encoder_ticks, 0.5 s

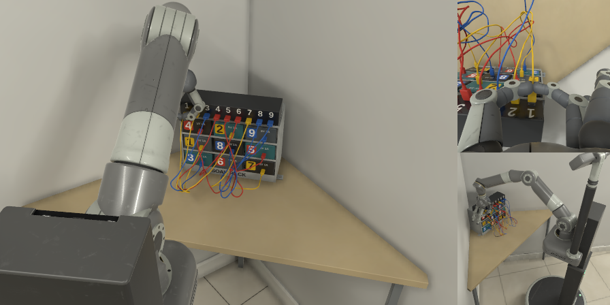R joints 8 49 23 69 -45 83 -90, 722 48 243, -6 -5 -100, 12 99 -6, 0, tips 0 -12 158, 30 118 163, 0 7 160, -30 113 166. Torso joints 812. Base. Camera -419 -239 955, 80 10 -59, 12 -99 -1
2139,2605,2314,2830,1537,2991,1021,0,0,-12,158,30,118,163,0,7,160,-30,113,166,812,0,0,2048

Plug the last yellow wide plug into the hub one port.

2133,2623,2311,2792,1531,3002,1005,0,0,-9,156,30,120,161,0,1,157,-30,116,164,812,0,0,2048
